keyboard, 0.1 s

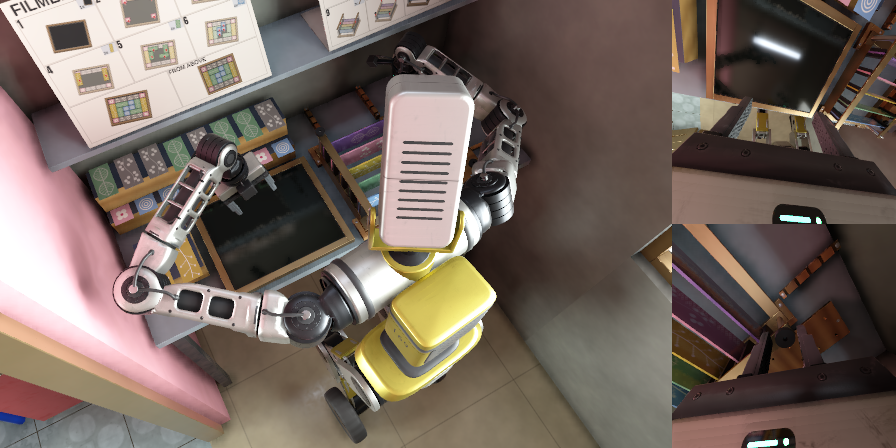R 155 1112 978, -7 99 13, -2 -14 99, 35. L -199 1001 589, 19 98 10, 81 -21 55, 85. Base. Camera 2049, -1 89 46, 100 1 0

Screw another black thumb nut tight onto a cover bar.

R> i1 q11 l1
